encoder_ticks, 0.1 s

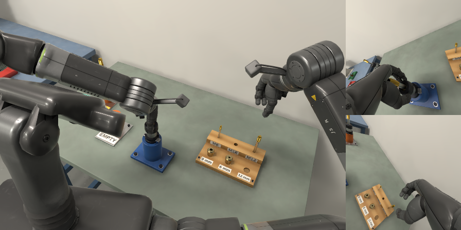R joints -26 102 76 108 -83 90 -155, 430 -386 273, 0 1 -100, 100 9 0, 32, tips 15 23 124, 24 70 125, 6 70 126, -10 40 66, -22 39 59. L joints 153 -2 -116 105 102 -66 105, 429 -77 160, 0 1 -100, -99 -13 0, 34, tips 15 -23 124, 24 -72 125, 6 -72 125, -10 -40 63, -21 -39 57. Torso joints 180. Camera -98 -203 710, 72 8 -69, 13 -99 2
1747,3212,2912,3272,1105,3071,290,32,15,23,124,24,70,125,6,70,126,-10,40,66,-22,39,59,3786,2025,733,3239,3208,1300,3248,34,15,-23,124,24,-72,125,6,-72,125,-10,-40,63,-21,-39,57,180

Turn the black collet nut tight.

1748,3210,2912,3271,1105,3072,288,32,15,23,124,24,69,125,6,70,126,-10,40,65,-22,39,60,3696,2159,789,3304,3085,1410,2978,19,16,-42,119,23,-61,122,6,-61,121,-10,-40,60,-20,-39,55,179
